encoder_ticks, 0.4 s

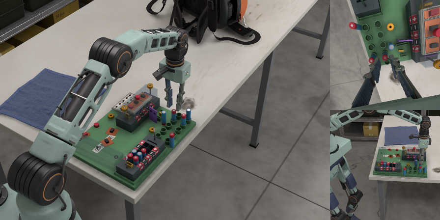R joints -26 57 0 58 0 66 0, 617 278 972, -1 -1 -100, -43 90 -1, 27. Torso joints 423. Base. Camera -101 -791 2066, 40 64 -66, 84 -54 0
1756,2693,2045,2707,2045,2799,2053,27,423,0,0,2048

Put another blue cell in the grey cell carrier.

1756,2700,2045,2693,2045,2799,2053,27,423,0,0,2048
